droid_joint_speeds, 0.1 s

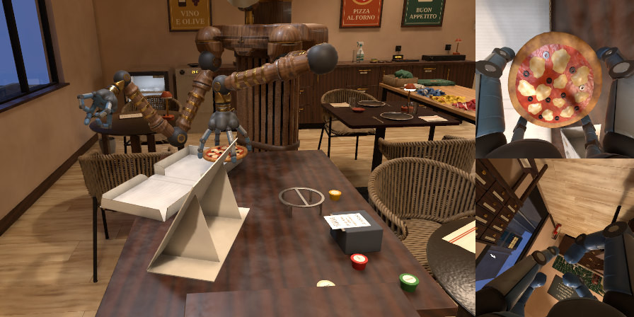R joints 8 27 8 121 20 -95 -95, 788 -318 236, 82 17 -55, -9 98 17, 15, tips 0 0 179, 34 0 132, 0 34 132, -35 0 132. L joints 56 100 -102 138 87 -75 53, 464 199 114, 0 1 -100, -88 48 1, 195, tips 0 111 176, 110 1 178, 1 -109 178, -106 1 179. Torso joints 264. Base. Camera 1593 1237 624, -72 -61 -33, -65 76 -2

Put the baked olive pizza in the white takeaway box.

[0.00, -0.03, 0.00, 0.00, 0.00, 0.03, -0.01, 0.92, 0.000, 0.000, 0.000, 0.000, 0.000, 0.000, 0.000, 0.000, 0.000, 0.000, 0.000, 0.000, -0.56, -0.09, 0.01, -0.04, -0.05, -0.07, 0.53, 0.05, 0.000, 0.000, 0.000, 0.000, 0.000, 0.000, 0.000, 0.000, 0.000, 0.000, 0.000, 0.000, 0.015, 0.000, 0.000, 0.00]
